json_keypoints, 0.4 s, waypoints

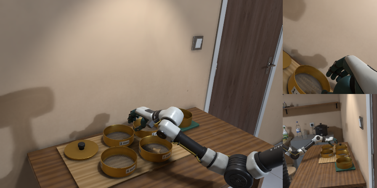R 698 -368 124, 52 -17 -84, 76 -36 55, 32, tips 15 23 124, 21 70 125, 4 71 125, -12 71 122, -27 73 109. Base. Camera 356 546 654, 30 -88 -36, -94 -34 6
{"arm": {"points": [635.4, -348.3, 223.9, 678.6, -359.0, 109.5, 717.9, -377.5, 137.9], "thumb": [14.7, 23.4, 124.1], "index": [21.0, 69.9, 125.4], "middle": [4.1, 70.8, 125.2], "ring": [-12.4, 70.9, 121.8], "little": [-27.3, 72.8, 109.4]}, "base": [0.0, 0.0, 0.000]}

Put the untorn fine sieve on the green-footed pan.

{"arm": {"points": [669.9, -312.5, 196.4, 704.3, -329.1, 79.7, 744.3, -349.0, 105.8], "thumb": [14.4, 23.1, 124.6], "index": [21.0, 70.1, 125.4], "middle": [4.1, 70.9, 125.3], "ring": [-12.5, 70.9, 121.8], "little": [-27.2, 73.4, 109.3]}}
